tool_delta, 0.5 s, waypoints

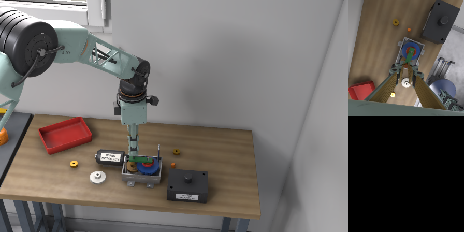R -91 1114 1112, 0 100 0, 15 0 -99, 15. Camera 1237, 3 65 76, 100 -5 0

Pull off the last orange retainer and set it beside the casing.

R481412524500500500485
